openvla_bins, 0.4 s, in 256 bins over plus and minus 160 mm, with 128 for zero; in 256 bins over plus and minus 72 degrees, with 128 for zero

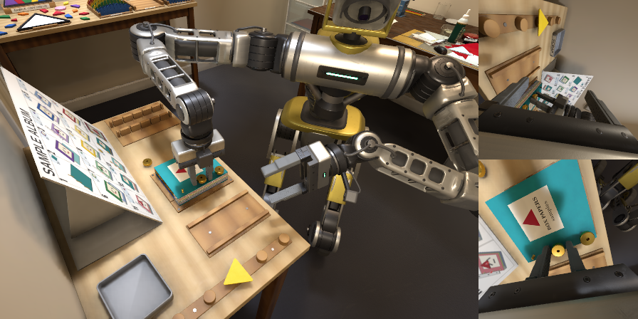R -95 44 701, -3 71 70, 88 -31 35, 31. L 68 55 580, -92 39 -3, -20 -55 -81, 110. Base. Camera 582, 4 -71 -70

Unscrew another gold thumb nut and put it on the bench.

128 128 128 125 193 192 71 128 128 128 128 128 128 255 128 128 128
